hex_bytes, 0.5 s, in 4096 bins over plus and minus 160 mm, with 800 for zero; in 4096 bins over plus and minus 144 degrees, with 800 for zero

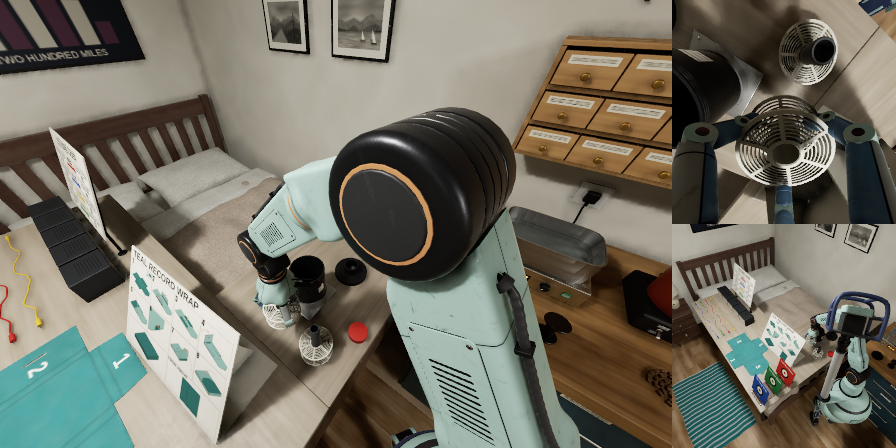R -137 578 322, 0 100 0, -57 0 -82, 53, tips 0 -37 145, 29 16 145, -29 16 145. Base. Camera 719, 0 66 75, 100 0 0

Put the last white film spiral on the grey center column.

8F17EA7777FC8037FABB4800800800800800800800800800800800800
